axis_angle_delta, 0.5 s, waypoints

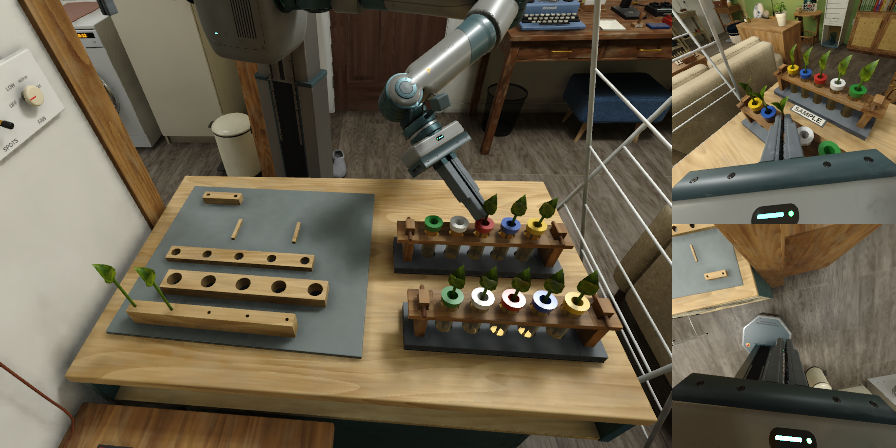R 373 -141 1260, 0 0 -100, 0 -100 0, 4. L 447 750 1008, 34 75 -56, 91 -42 -1, 4. Base. Camera 998 744 1485, -62 -33 -71, -43 90 -5

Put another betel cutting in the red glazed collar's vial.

right position: 0.0 0.0 0.0; gripper: 0.7
left position: 0.0 0.0 -0.2; rotation: 0.71 -0.70 -0.05 0.6; gripper: 2.0
base: 0.0 0.0 0.0
